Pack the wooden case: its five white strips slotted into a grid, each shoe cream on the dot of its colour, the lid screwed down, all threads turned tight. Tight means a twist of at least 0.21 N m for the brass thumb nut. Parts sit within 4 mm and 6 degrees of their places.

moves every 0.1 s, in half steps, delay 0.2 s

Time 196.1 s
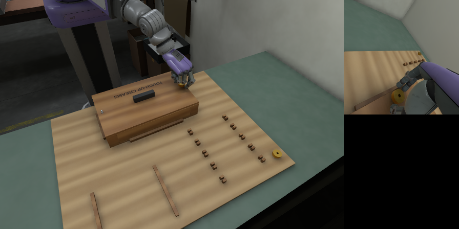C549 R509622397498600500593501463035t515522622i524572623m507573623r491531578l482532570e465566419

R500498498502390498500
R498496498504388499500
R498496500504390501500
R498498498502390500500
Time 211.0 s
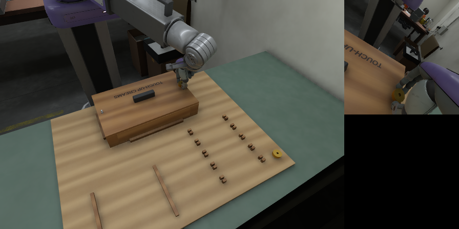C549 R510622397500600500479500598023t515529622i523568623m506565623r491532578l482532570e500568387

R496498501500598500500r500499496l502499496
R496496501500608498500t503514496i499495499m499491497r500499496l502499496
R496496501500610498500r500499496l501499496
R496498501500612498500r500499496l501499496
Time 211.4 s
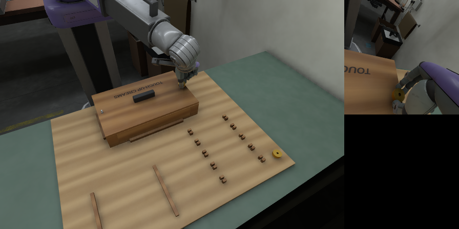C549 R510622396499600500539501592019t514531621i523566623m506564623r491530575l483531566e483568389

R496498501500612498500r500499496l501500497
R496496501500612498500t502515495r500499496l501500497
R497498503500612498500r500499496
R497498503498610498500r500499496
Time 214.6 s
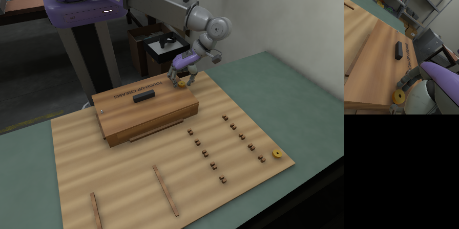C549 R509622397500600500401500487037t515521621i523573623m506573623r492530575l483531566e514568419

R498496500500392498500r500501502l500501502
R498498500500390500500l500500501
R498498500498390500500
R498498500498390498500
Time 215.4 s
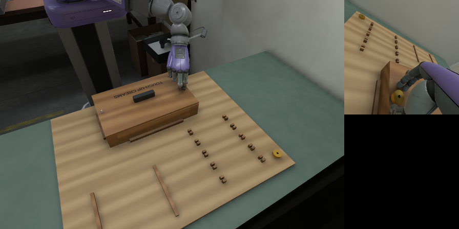C549 R510622397499600501515501401036t515522621i523572623m506573623r491532578l481532570e479567436

R498496498501402496500
R497496497499404496500
R497498497500402498500
R500498498502398498500
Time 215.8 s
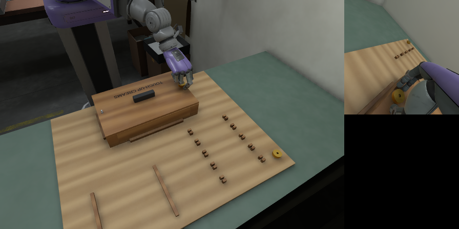C549 R509622397498600500578501438036t515522621i523572623m506573623r491532578l481532570e466566426

R500496498503394497500
R500496500503392497500
R500498500504390499500
R498498498502390500500
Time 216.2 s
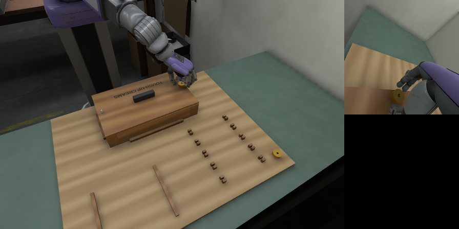C549 R509622397499600499599501510036t515522621i523572623m506573623r491532578l481532570e467567407

R498498498502390500500
R498498498502390502500i500502500
R498500500502390502500t500504500i500498500m500496500
R498500500502392502500
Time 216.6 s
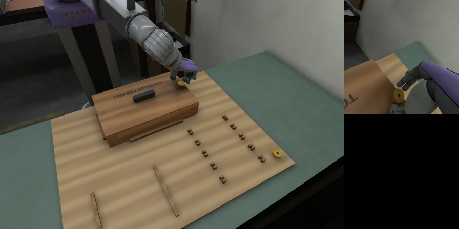C549 R509622397500600498560501580036t515522621i523572623m506573623r491532578l481532570e481568391

R498498500502404502500m500496500
R500496500502424502500t500503500i500497500m500496500
R498496500502454502500t500503500m500496500
R498496500500482502500i500498500m500496500
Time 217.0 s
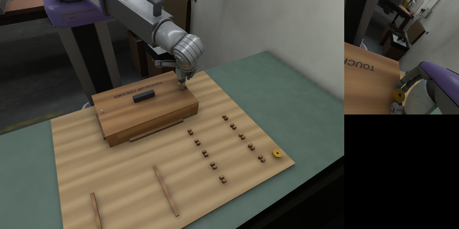C549 R509623397501600499491501600030t515525621i523571623m506569623r491532578l481532570e499568388

R498498500t500503500i500497500m500496500
Rt500503500m500501500
R498498500500502500500t500503500i500497500
R498498500500524500500t500499500i500500501m500499499
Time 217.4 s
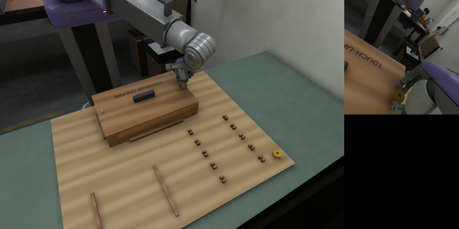C549 R509623397501600500477500597023t515528622i523567623m506566623r491532578l481532570e501568388

R498498500500552500500t500504499i500499500m500496499r500499498l501500500
R496498499500580500500t501510497i499496499m500493498r500499496l501500497
R496498499500604500500t501515495i499494498m500492498l502499496
R496498501500614498500t502513496r500499496
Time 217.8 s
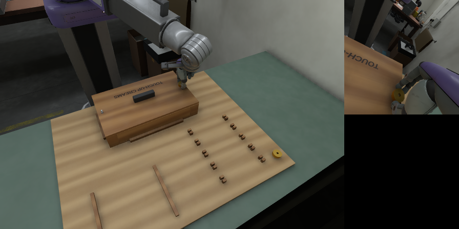C549 R510623397500600499503501600022t515529622i524567623m506565622r491531578l482532570e493568387

R497498503500616498500t502513496i499493498m499491497r500499496l502500496
R497496503500616498500r500499496l502500496
R496496501500616498500t503514496r500499496l501499496
R496498501500616498500i500495499r500499496l501499496
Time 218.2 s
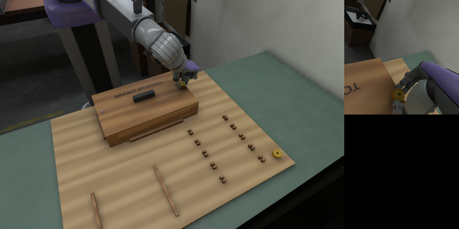C549 R509623396499600499576501565020t514530621i523565622m506564622r492530573l483531564e473568397

R498498500500616498500
R498496502498610498500r500499496l500500497
R498496502498604498500
R498498502498598498500t502514495m500494498r500499496
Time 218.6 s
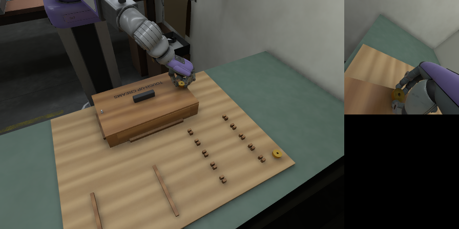C549 R509623396498600501599502485019t515530622i524566622m506563622r492529570l484530560e465567417

R500498502498594498500r500500496l500501499
R500496502498594498500
R500498500498600500500
R500498500498608500500m500492497r500500497
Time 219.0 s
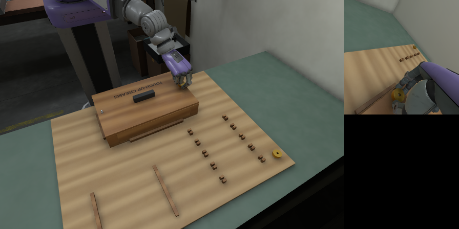C549 R509623397499600501564501423020t514530621i524565622m506564623r492528566l483531557e471567432

R502496500496612501500
R502496498498614502500t504512496i499496499m500493497r500500498
R500496498498602502500t503505499i500499500m500497499r500501500
R500498498498582502500t503500500i500501500m500499500r500500501
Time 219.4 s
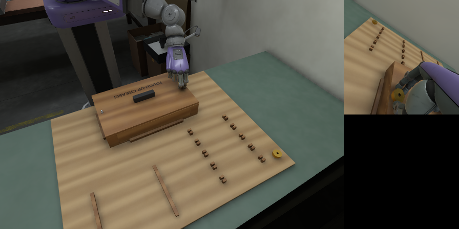C549 R509623397501600501490501401020t511530621i524565622m506565623r492528564l483531557e489567437

R498498500498550502500i500501500m499500500
R500498500500520502500t502500500i500502500m500501500
Rt501500500m500501500
Rt501498500i500503500m500503500
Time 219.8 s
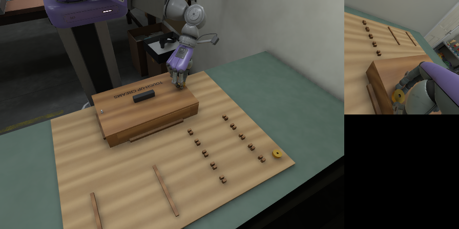C549 R509623397500600500444500417022t512528622i524566622m506565623r492529566l483531557e500568434

Rt501494500i500506501m500507500r500500502l500500502
Rt502494500r499501506l500499505
Rt502496500l500501509
R498498500500494500500t501505500i500497500m500495500r499503510l499502512
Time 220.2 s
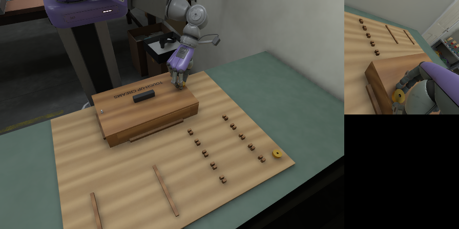C549 R509623397500600500443500418031t513524622i524571623m506570623r492528567l483531558e500568433

R498498500500478500500i500492500
R498498500500464500500
R496498501500458498500t500504500i499493499m500494500
R496498501500462498500t500504500i499493499m500495500
